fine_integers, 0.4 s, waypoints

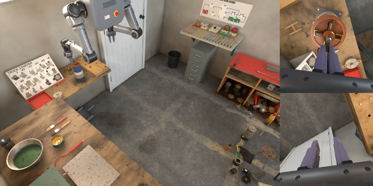R 250 -264 276, 0 0 -100, 34 94 0, 35. L 287 254 249, 0 0 -100, -82 57 0, 7. Base. Camera -1151 902 1266, 45 -54 -72, -76 -65 1
25009,-26422,27632,5432,30904,0,3450,28725,25417,24886,-14520,27845,5,676,0,0,0

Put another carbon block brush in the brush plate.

25024,-26434,27642,5432,30903,-1,3450,28738,25298,23468,-14536,27867,-5,0,11,16,0
